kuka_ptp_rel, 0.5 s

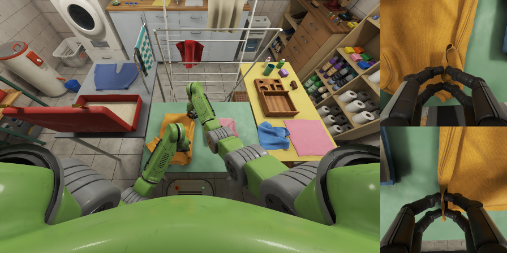R joints -19 34 3 57 142 115 71, 586 -23 848, 0 0 -100, 0 100 0, 0, tips 18 -10 144, 18 6 143, -18 7 144, -18 -9 144. L joints -30 -34 45 98 135 129 -107, 338 46 879, 8 -7 -99, -1 -100 7, 0, tips 19 9 144, 18 -6 143, -18 -6 143, -18 4 143. Torso joints 778. Base. Head 0 62. Camera 97 1 1605, 47 0 -88, 0 -100 0

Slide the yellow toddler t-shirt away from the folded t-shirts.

R: PTP_REL {A1 -2.08, A2 1.74, A3 -0.32, A4 -1.49, A5 0.06, A6 -0.12, A7 2.14}
L: PTP_REL {A1 1.94, A2 0.26, A3 -0.28, A4 -1.65, A5 -0.20, A6 0.08, A7 -2.05}
